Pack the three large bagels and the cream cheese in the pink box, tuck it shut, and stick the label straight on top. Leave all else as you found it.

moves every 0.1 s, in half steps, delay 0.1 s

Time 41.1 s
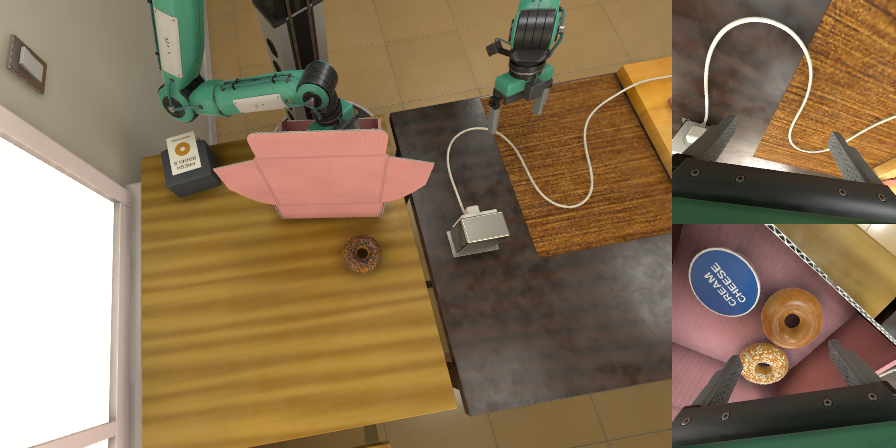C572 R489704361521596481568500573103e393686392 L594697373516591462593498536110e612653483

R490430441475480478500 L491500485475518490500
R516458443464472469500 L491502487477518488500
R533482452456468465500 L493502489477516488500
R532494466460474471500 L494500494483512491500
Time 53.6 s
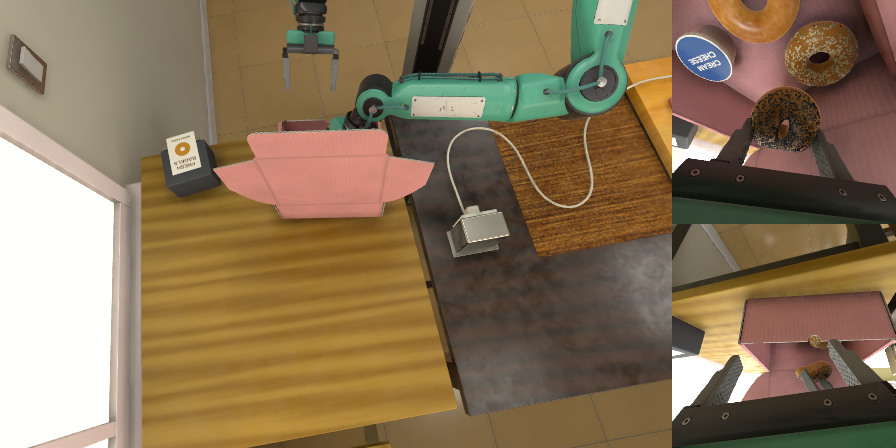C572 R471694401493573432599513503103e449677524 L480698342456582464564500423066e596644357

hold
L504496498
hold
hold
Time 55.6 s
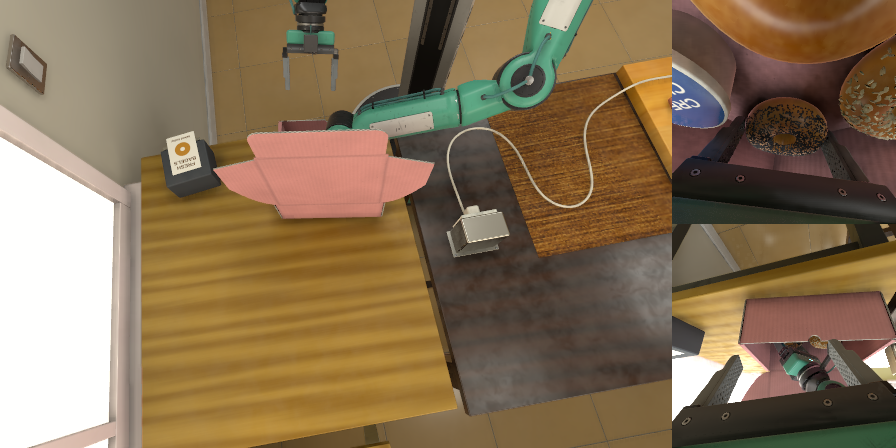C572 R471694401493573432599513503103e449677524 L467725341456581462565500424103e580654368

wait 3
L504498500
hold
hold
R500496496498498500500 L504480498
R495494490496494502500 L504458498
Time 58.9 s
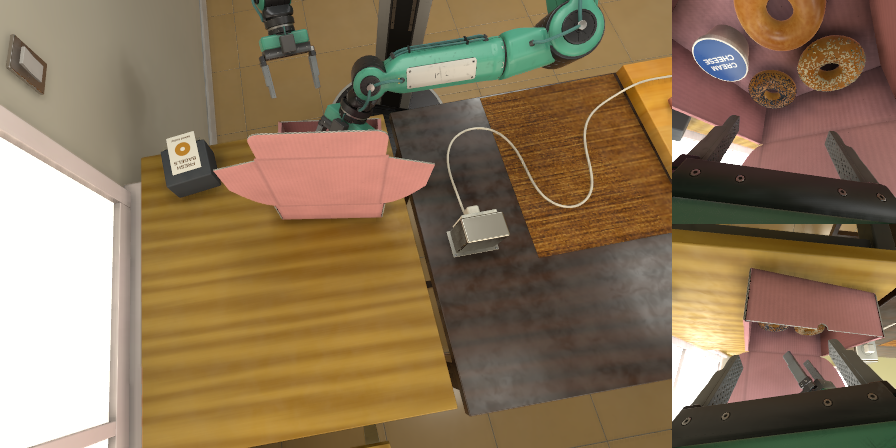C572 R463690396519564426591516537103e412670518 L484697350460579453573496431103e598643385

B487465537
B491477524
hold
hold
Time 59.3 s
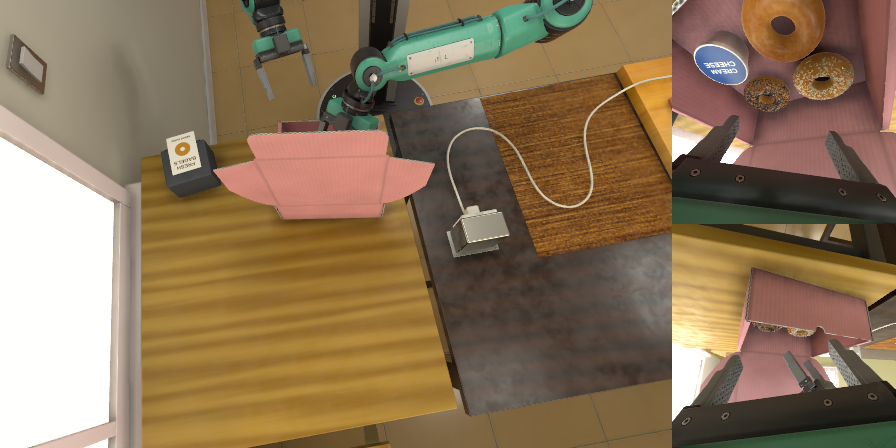C572 R461690397526564428587516546103e397671512 L487697352465579450579496439103e597643402

hold
hold
hold
R496496502500500500496 L500494504500500498497
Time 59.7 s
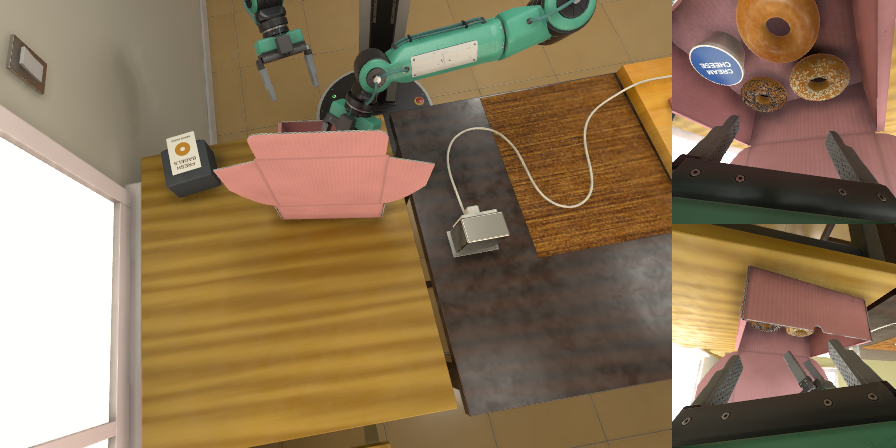C572 R462690396526564428587516546103e397670513 L488697352464579450579497439103e597643402

R495486486504494506500 L512482501500506494500
R490472465507486513491 L528468496503512488491
R482452441511476521500 L545446491503520480500
R473438422514468527490 L557428490506528474491
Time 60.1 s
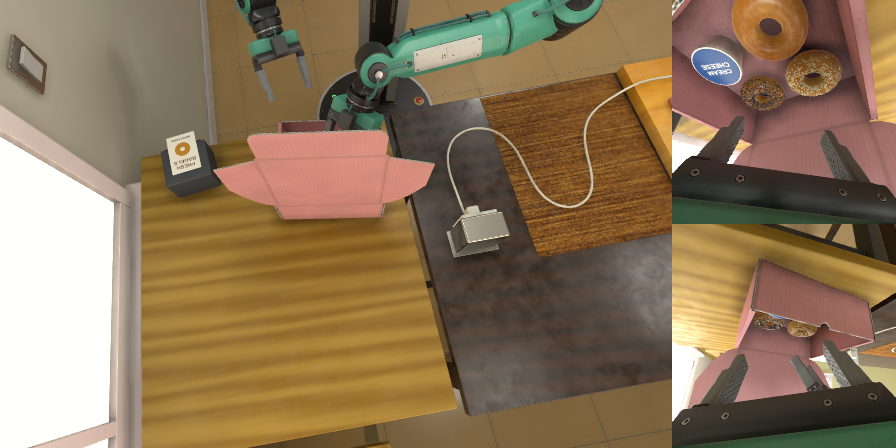C572 R459685389527570434581521555090e391666499 L493690351468583454573491432091e601636399

R468432416518464529500 L561418490508532470500
R466428413518462527491e489444363 L563414490508534470491e530412476
R466428415518460525500e505448372 L563414492510534473500
R468428416518460523491e515446373 L563416490510534473491
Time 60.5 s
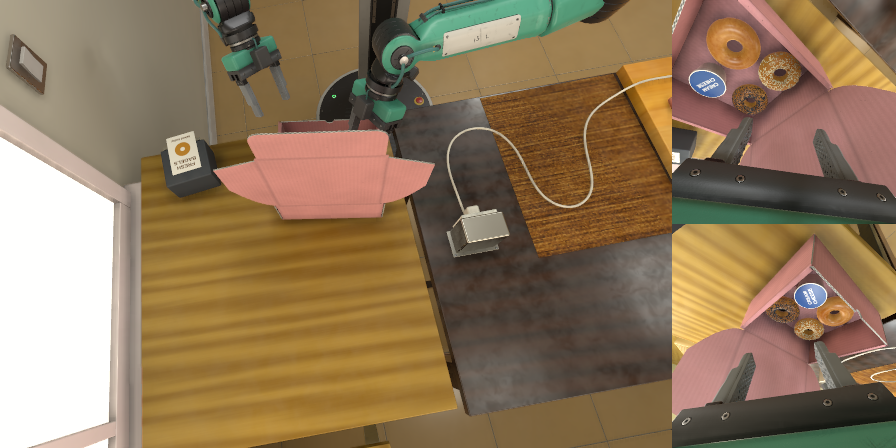C572 R451671370527583452557527578071e388653471 L505673349476591466551482416073e608619394

R466430411519460521500e527442372 L563416484512536473500
R466434409519460521490 L562420478514536475489
R466438407521460521500 L560426468518536475500
R465444403522462524491 L559434458520534475490
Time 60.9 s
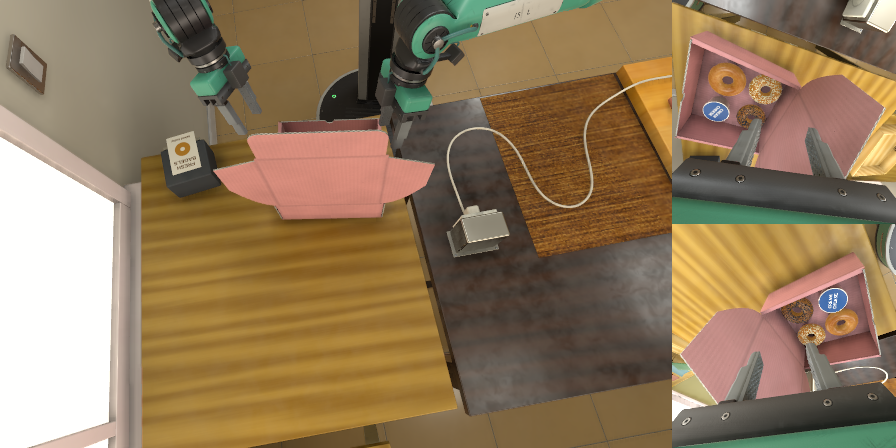C572 R444659353525592470531522593052e392644451 L517658345486596478527482405053e611608393

R465456401524468526500 L550448443522530475500
R468468406526474528496 L541466433522524477496
R473474422522478524500 L528478440519520481500
R480482446515484517500 L521486455513514487500
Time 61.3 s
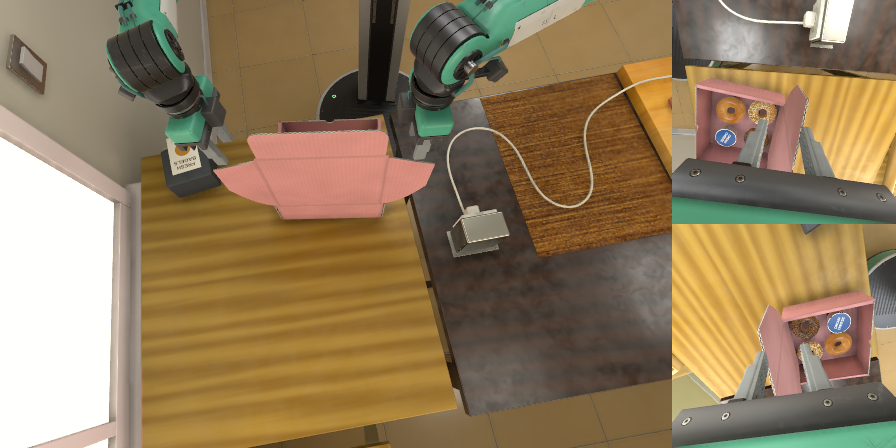C572 R436650330511599496504503600039e411620421 L527649330501600497503497400039e600597390

R488488473507492511500 L511492479507506492500
hold
L502496504
hold
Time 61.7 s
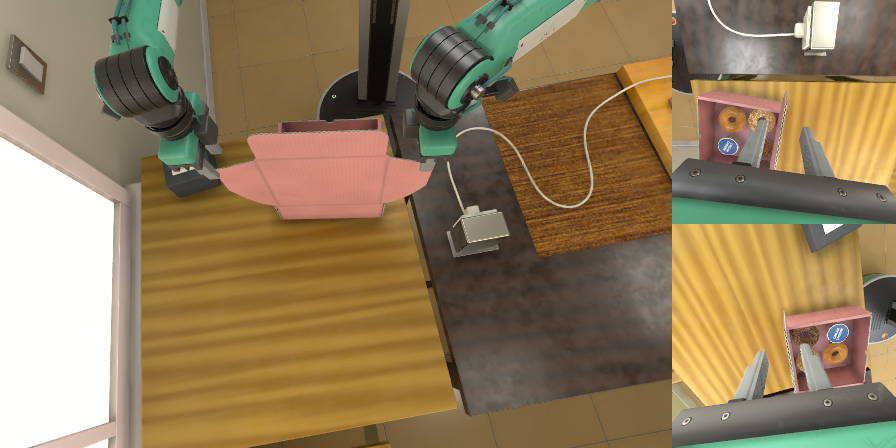C572 R434648326507600500500500600039e416615416 L528648327504600500500500400039e596596389

R500502502500500502500
hold
L502502502
hold
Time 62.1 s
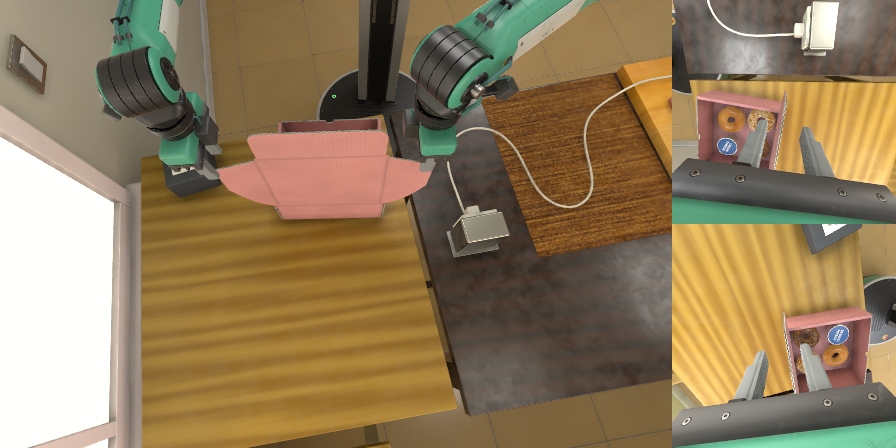C572 R434649326506600500500500600039e416615416 L528648326504600500500500400039e596597389

hold
hold
R502498502
hold
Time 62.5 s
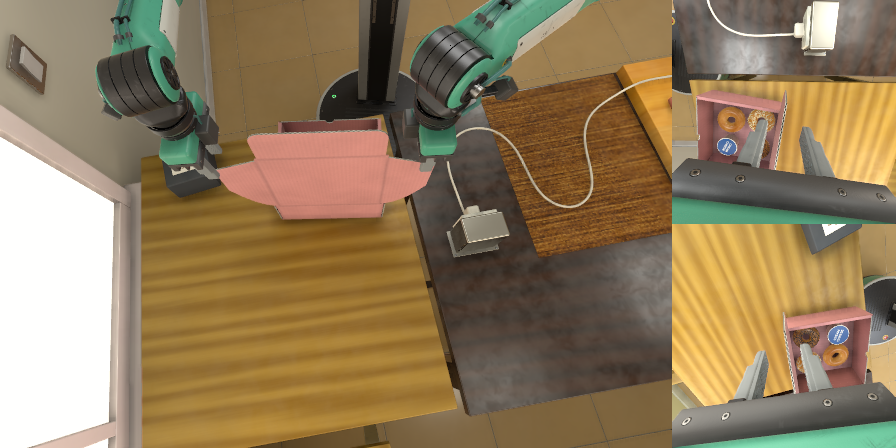C572 R434649326506600500500500600039e416615416 L528648326504600500500500400039e596597389

R504502502 L502504502
R504510504 L504512502
R506526506500500500490 L508526505500500500490
R508544507 L512544505
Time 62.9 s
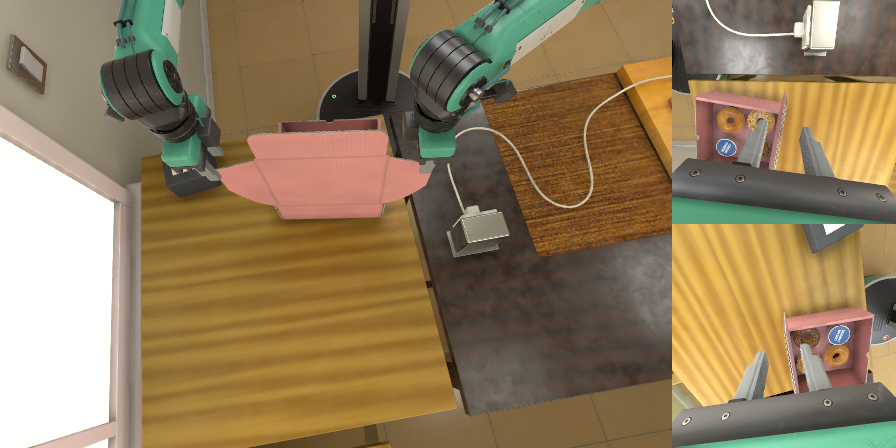C572 R434652326506600500500500600035e416617417 L529651326504600500500500400035e596598389

R508556507500500500486 L512558505500500500486e500528502
R508556505 L508558503e498524504
R506548504498500500496 L506548502500500500496
R506534504 L504532504
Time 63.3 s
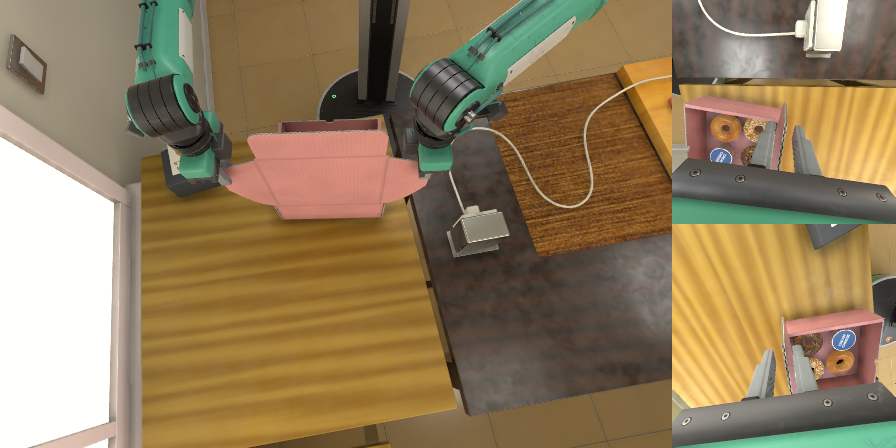C572 R435664327506600500500500600017e417623418 L530663326505600500500500400017e597603390

R504518506500500500500 L502518504
hold
R502500504500500500483 L504500502498500500483
hold
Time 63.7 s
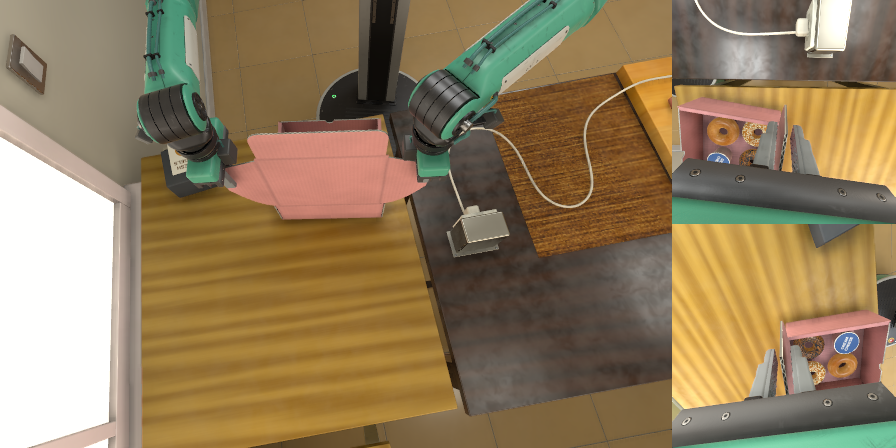C572 R435667327506600500500500600003e417624419 L530666327505600500500500400002e597605390

hold
hold
R502498506500506500500 L502498506500496500500
R501498512500518500500 L501498514500484500500
R504498522500532500500 L498498524500468500500
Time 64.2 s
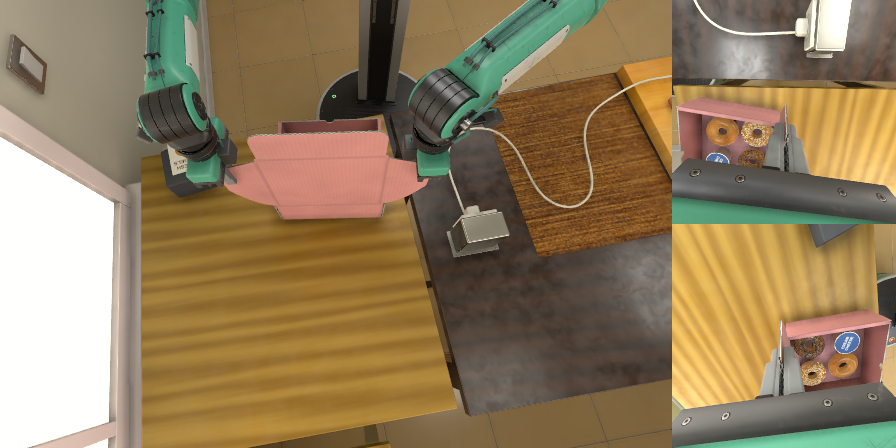C572 R435666327506600500503500600002e416625419 L530666327505600500503500400002e598605390

R508498535498550500500 L495498538498448500500
R513498545496562500500 L491500547496436502500
R517500549494566498500 L484502551494434502500e514508503
R521502550492566497500 L481502549492436503500e508504501
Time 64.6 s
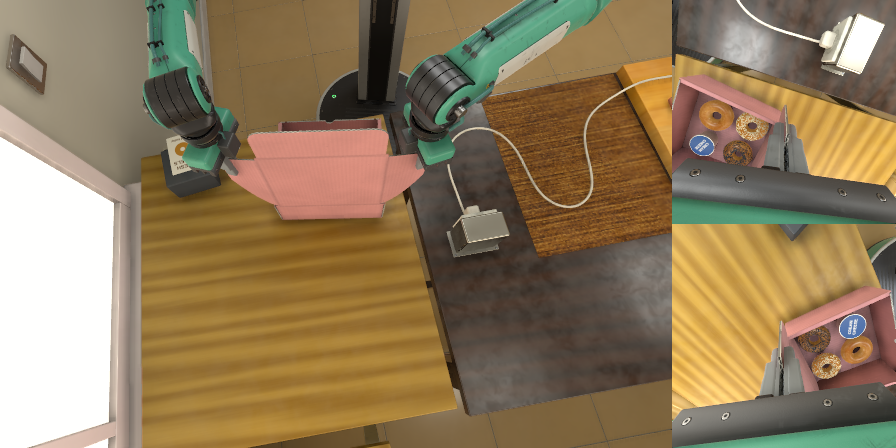C572 R437667334506600494540503592002e409633427 L529666335504600499540497408002e603607391

R525504548490564495500 L479506549490436503500
R527506548488560495500 L477508547488438505500
R529510546486558493500e485540539 L473510546485440507500
R529512542487558491500 L471512542485442507500
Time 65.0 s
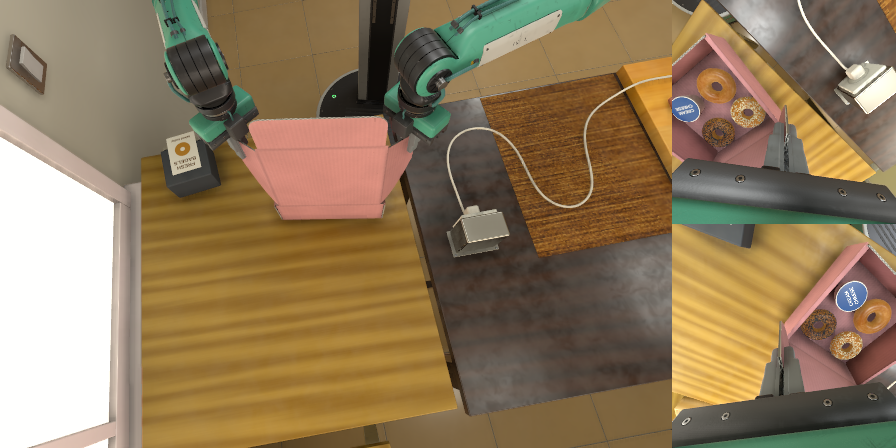C572 R442668344504598483577508563002e404642437 L524668345503600491577492437002e606609392

R531514540485558489500 L469514540483442509500
R533516540483556489500 L469516538483444511500
R533520538481554487500 L469520536481446513500e488522501
R532524536477550484500 L469522536477450512500
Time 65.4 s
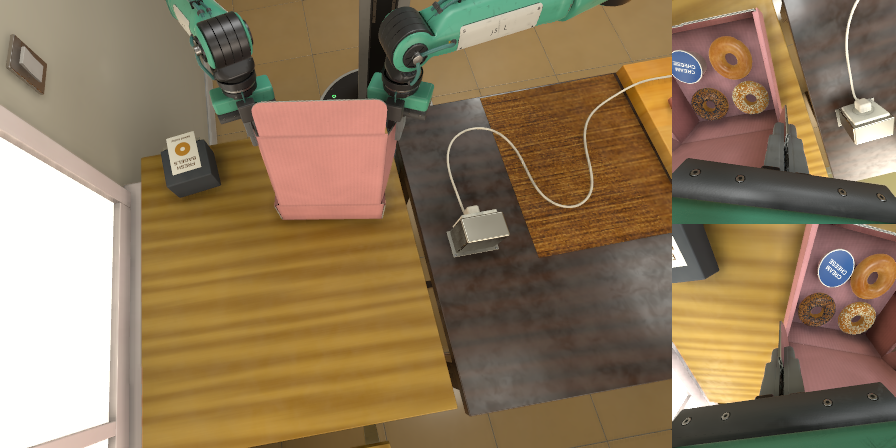C572 R448671352501595469597507524002e403653446 L517671353501598479597494475002e606613392

R528528536475542484500 L471526536473456514500
R522532536473532486500 L478530535471466512500
R514538535471522490500 L486536533469478508500
R508542533468512492500 L494540532468488506500
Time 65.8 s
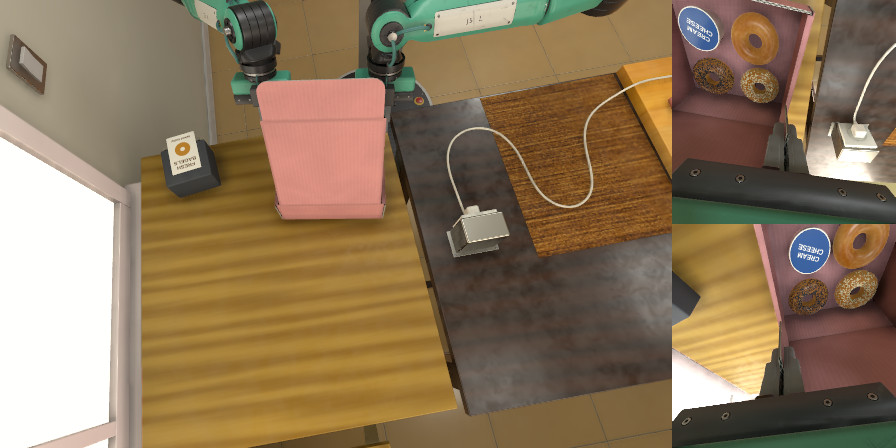C572 R453678359499586449600498495002e403664460 L512678360499591459600503504002e604620394

R504544530468504496500 L500544530468496502500
R500546528468500500500 L502544526466498498500e487530507
R498550526468500500500 L502546524466500498500e483530507
R498550522468498502500 L503546520468500498500e481534509
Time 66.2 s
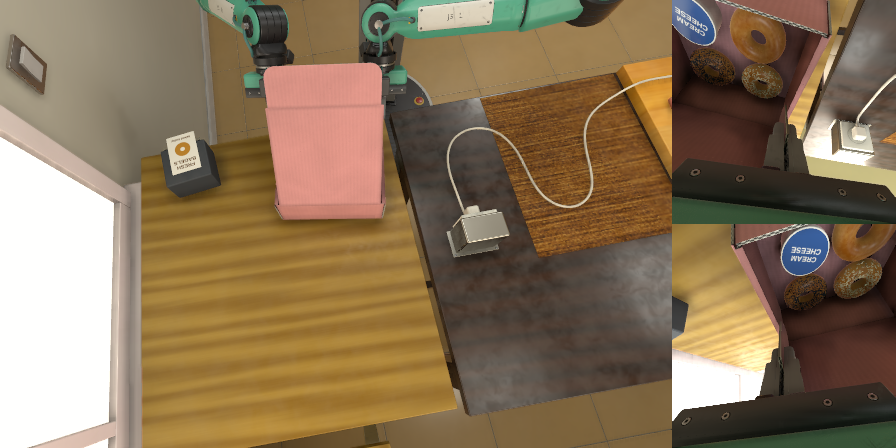C572 R454687365499570428600495494002e400670479 L511687366499577437600506505002e602627395

R497552520468498502500 L505548518468500496500e479540511
R497546516472498502500 L505544514472500496500e479536511
R497536512480500503500 L505534508478500497500
R499526508488500501500 L506522504486500497500
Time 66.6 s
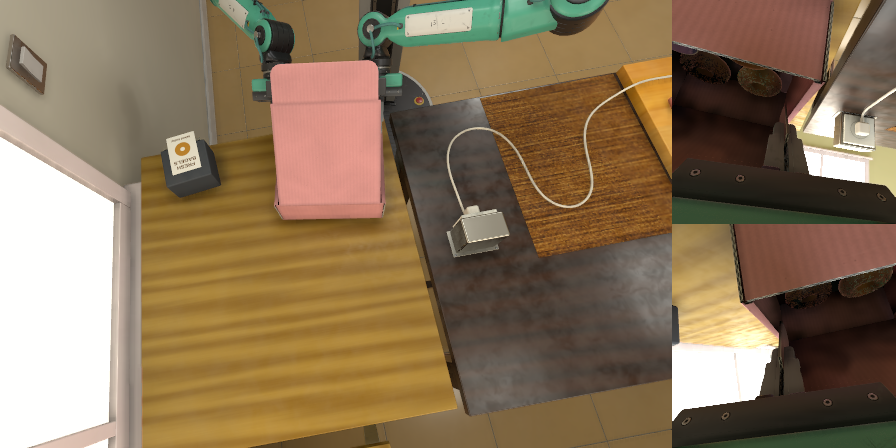C572 R454695368500552415600495497002e402674491 L511696369499562421600505503002e599634397

hold
hold
hold
L502498502
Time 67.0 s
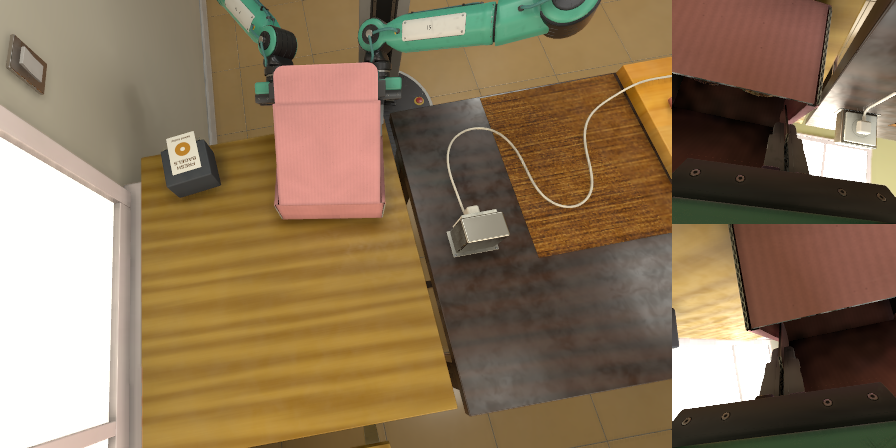C572 R454698369499546411600496497002e404677496 L512699369499556417600504501002e598636398

R500504504504500500518 L502498502502498500518
hold
R500502502
R500498500500500500500 L502498502500498500500
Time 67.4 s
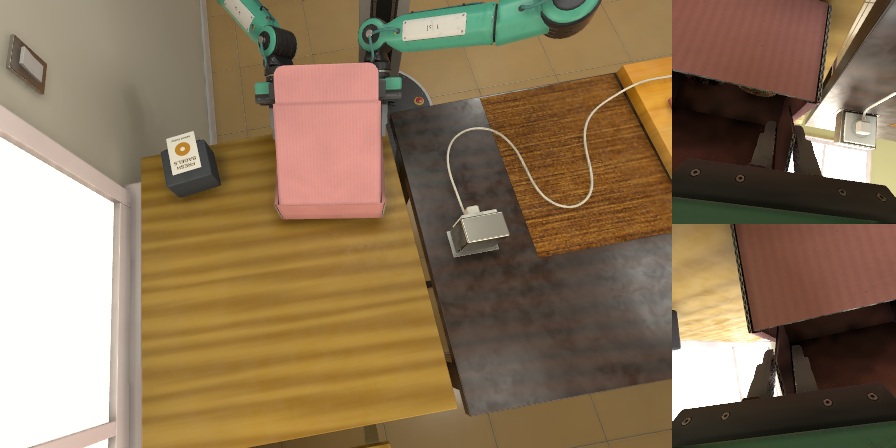C572 R453699369499548412600496497020e404676496 L512699369499557418600504502020e598636398

R502496506 L502496506
R501490520 L503488518
R499478538500500502500 L504476536500502498500
R500468558500500504500e474480532 L504462554500504496500e498488496
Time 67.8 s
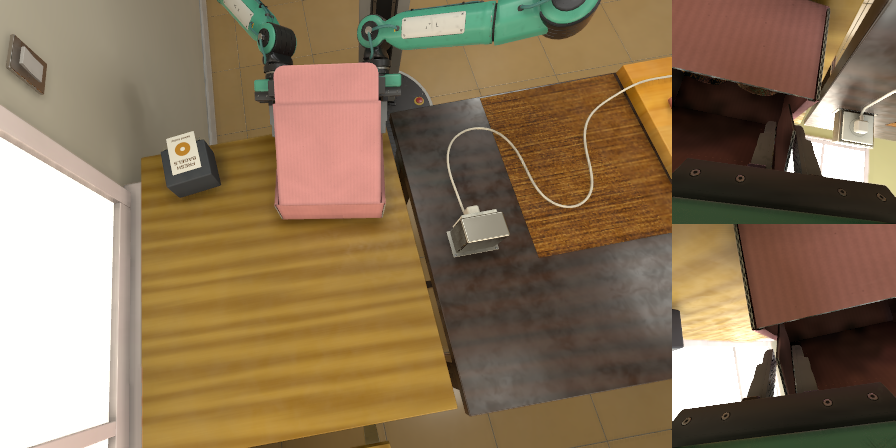C572 R453697373499548412600496497020e402675499 L512697373500557418600504502020e598636398

R501464566500498504500e471476536 L506458559500504496500e496486494
R500470556e478482533 L505466548e496492496
R500482534500500502500e489490519 L502478532498502498500
R501490514 L501488514
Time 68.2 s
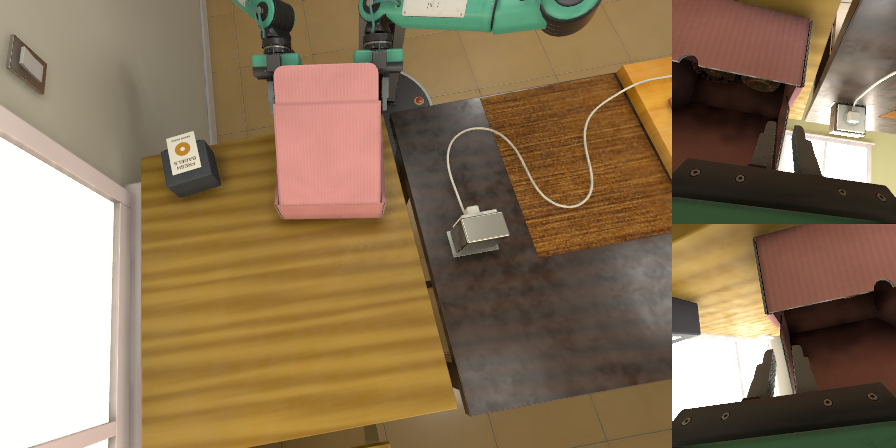C572 R453691384499548412600498498020e397671506 L512690383499557418600501499020e597634397

L504496502500500500500
hold
L502498502
hold
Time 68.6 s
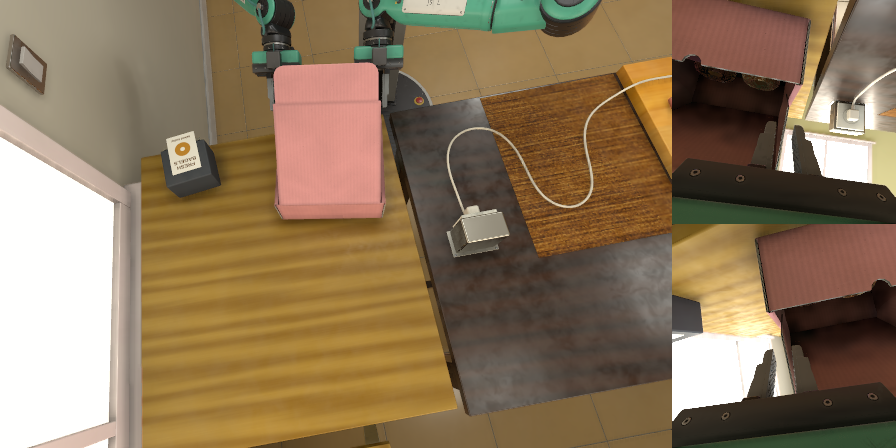C572 R453691384499548412600498498020e397671506 L513689383499557418600501499020e597634397

hold
L502498504
hold
hold
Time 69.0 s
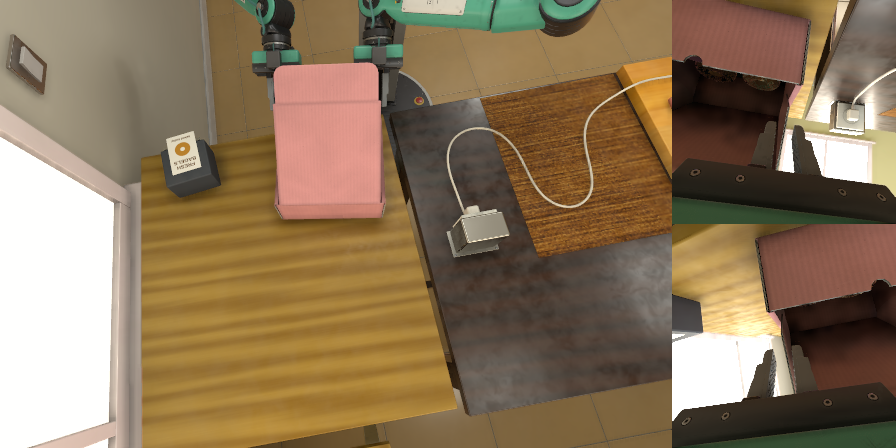C572 R453691384499548412600498498020e397671506 L512689383499557418600501499020e597634397

R498500502500496496500 L516502497503504508500
R492500503499490490500 L535506490509510519500
R488500505497482484500 L560508478516516535500e637474521
R484500505498476478500 L571506465525518550510e672460540
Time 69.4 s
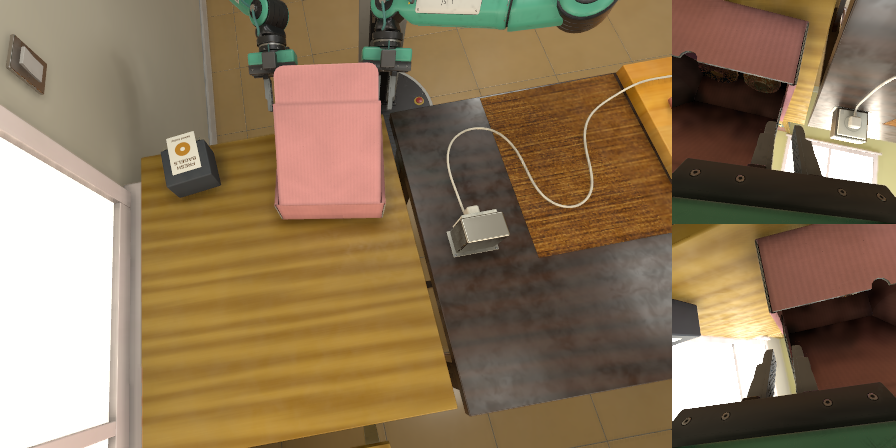C572 R451691385506547412600493503020e394669507 L517690382489560421599511495020e605633398

R480500507496474474500 L560496448536508559500e661454549
R477498508496474474500 L539484434548498563513e623452547
R479496511500474474500 L521474425554488560500e582452532
R483490513506474476506 L513470423558484556510e551452518
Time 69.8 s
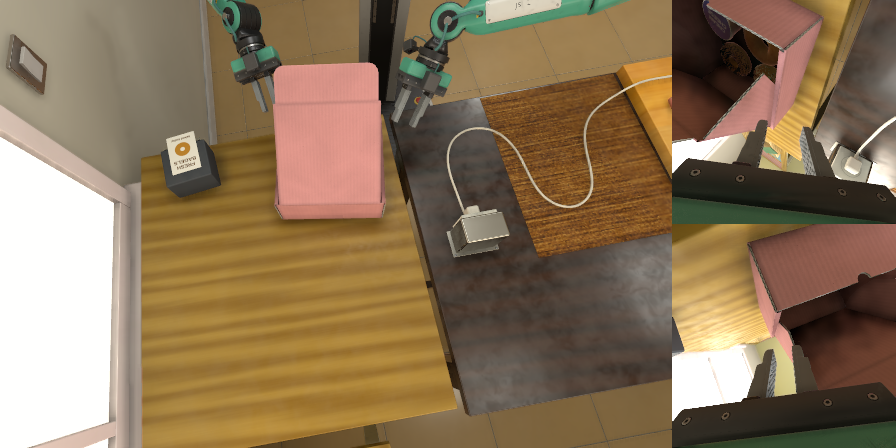C572 R447691386534541415593473524020e379650509 L528688367456570443583556506039e640622408

R495482520515478483500 L503472430559480552500e524452502
R506476524525482492511e446388446 L498472436557478548509e499442484
R514474529530488498500e460402447 L492474443553474542500e474428470
R516476529534492502500e475428458 L487478451552472534500e468446470
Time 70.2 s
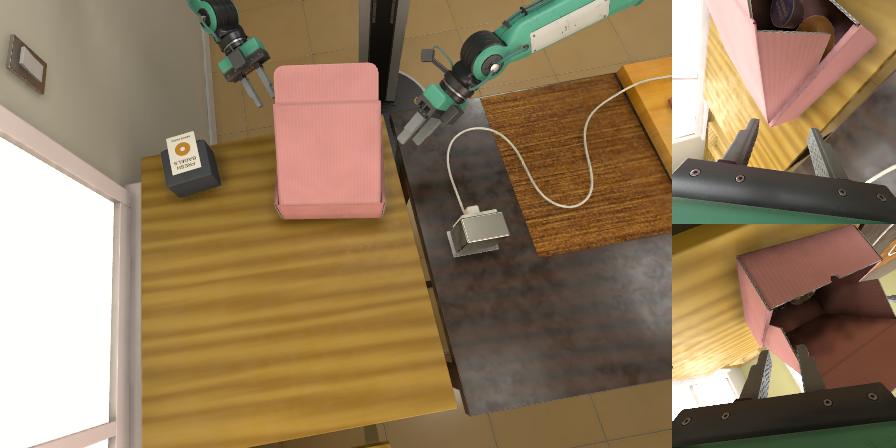C572 R446687390547550428587461530031e368628500 L527683353439571465555570545058e641609406

R520476531534492504505e486450465 L479480454552470532510e471498482
R524472534538490507500e492466469 L469482458558466532500e469536488
R528468534542490507505e498480466 L463484457564462530509
R528468534542490507500 L455486459566460527500
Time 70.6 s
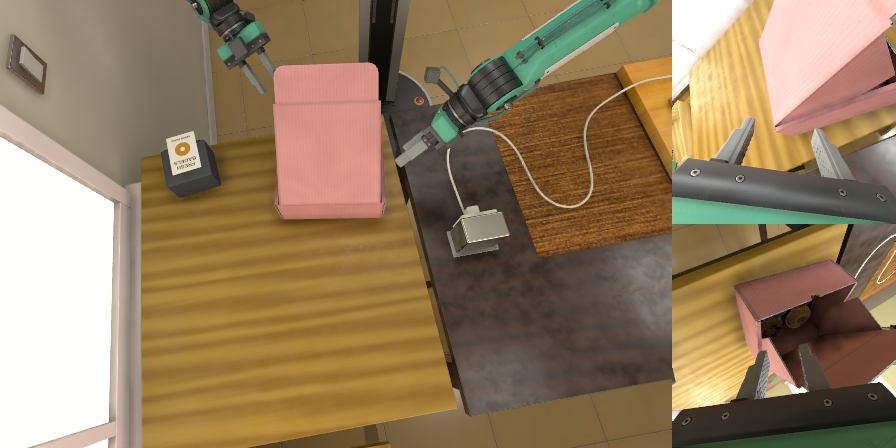C572 R450682397548570447587457523041e366620494 L521679342430568478524552582077e634612402

R530468532541492509504 L448490462566458525509
R530468530543492509500 L442492464567456521500
R532468526543492511505 L438496468565456518508
R533468520541494513500 L432500471565458516500
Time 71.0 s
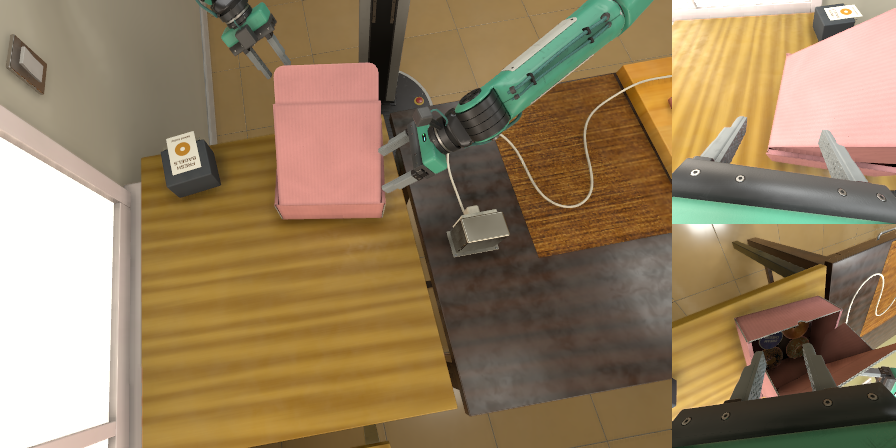C572 R456675403545585475589457514050e368622484 L509678333425565488489506599094e620618397

R535468514541496515505 L425508477565458512507e407510476
R538470509539496519500 L417512482564460508500
R540470505537496521505 L409520488562462506509
R542472497535498522500 L404530495560464506500
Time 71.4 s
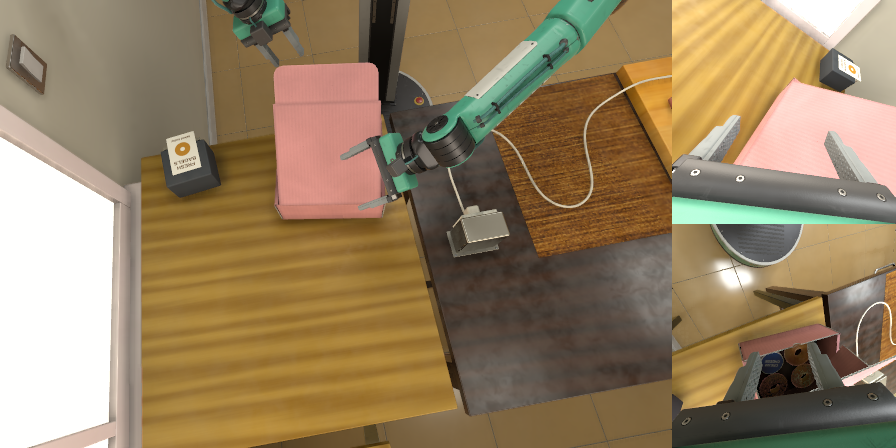C572 R464669404534594502594466505060e375626464 L491681329422563497463458583110e599621393

R545474491534500524504 L406536502554466504500
R545476487530498528500 L431546509534478500500
R547476483528498528506e578486391 L455556517514490501500
R549478483528500528500e573462399 L479556519504496500500
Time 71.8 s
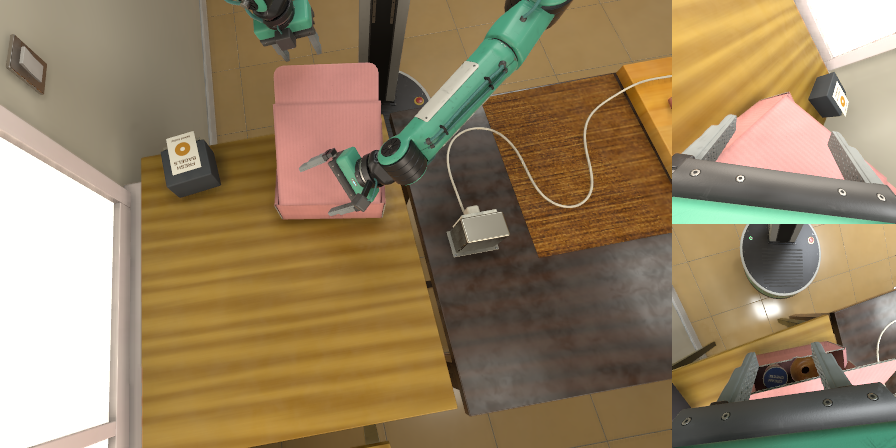C572 R473664401516596525599484500070e390626440 L474692330421562501452437561110e579628395

R545478483526500526500e568446410 L489548519502498500500
R533482486521498521500e559454432 L493532516502498500500
R521488491513500513500e539472459 L495518512504496500500
R510494499506500506500
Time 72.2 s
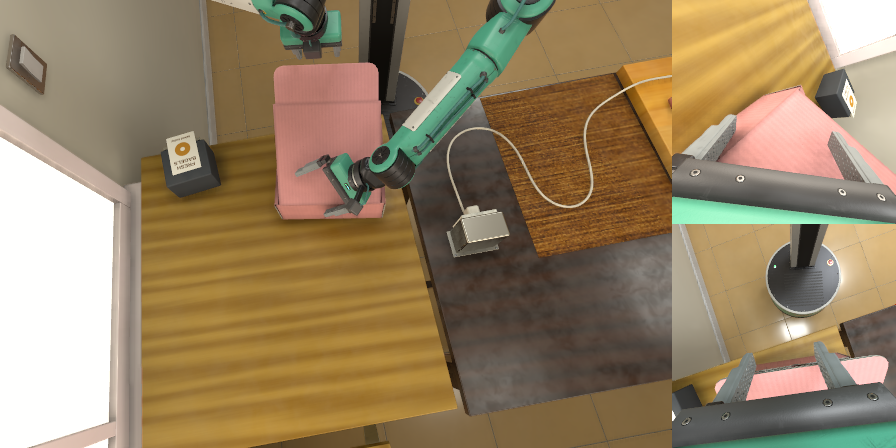C572 R480661397501592540600499499070e402617426 L472700332421561501451435558110e574633397

hold
L502496504500500500500
R502498502
hold
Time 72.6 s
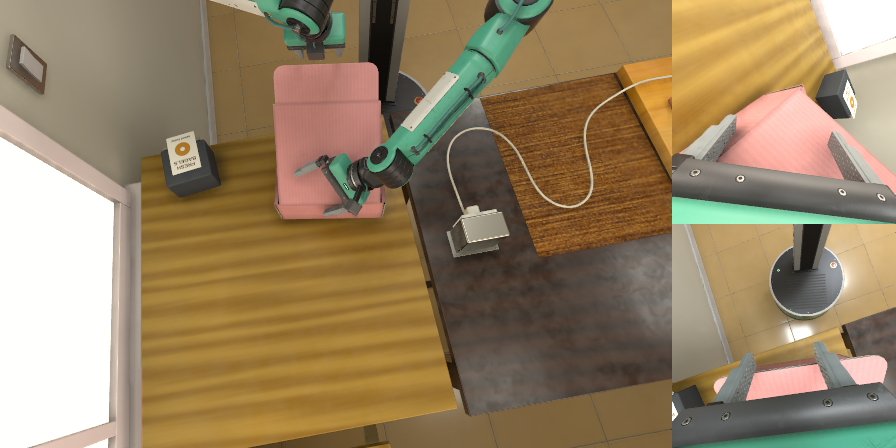C572 R480660397500591541600500499070e403616425 L472700332421561501450435557110e574633397

hold
L504496504
L506496504
hold
L504496504
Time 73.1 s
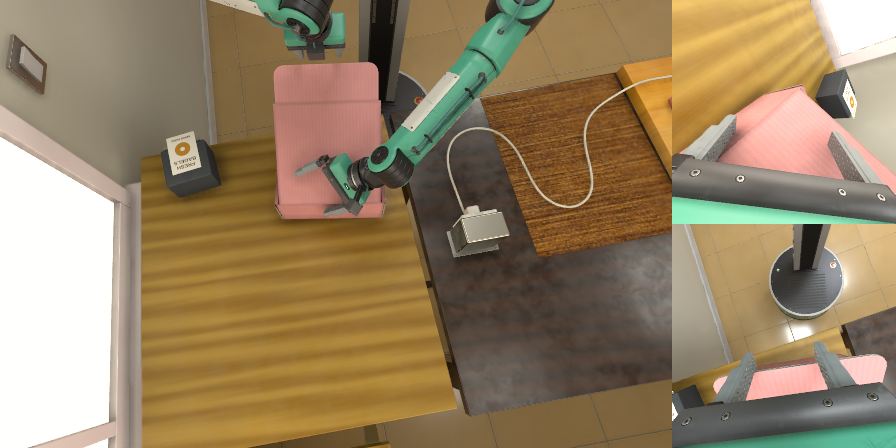C572 R480660397500591540600500499070e403616425 L472700333421561501450435557110e575633397

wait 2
R502502502
R502510500e500492498
R500520500e500484496
R500528500e500492498
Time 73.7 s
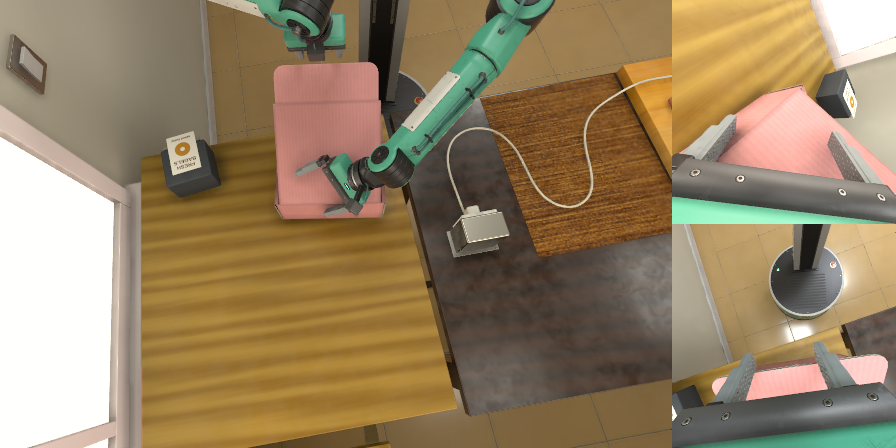C572 R480662397500591540600500499070e402615425 L472700333421561501450435557110e575633397

R500534504e502508500
R501538508e500516504
R501542510498500500500
R502548506
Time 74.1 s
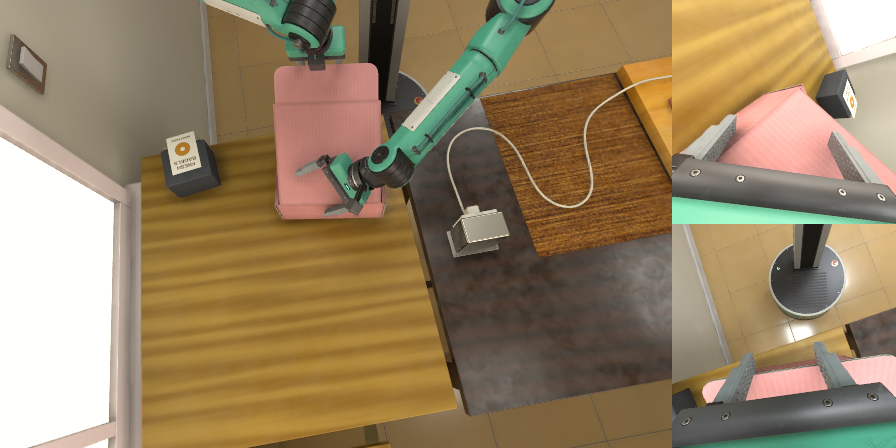C572 R480670398500591541600500499070e402617426 L472700332421561501450435558110e575633397

R502554498490500499500
R503558490482502499500
R503558482474502500500
R503554480466500500500
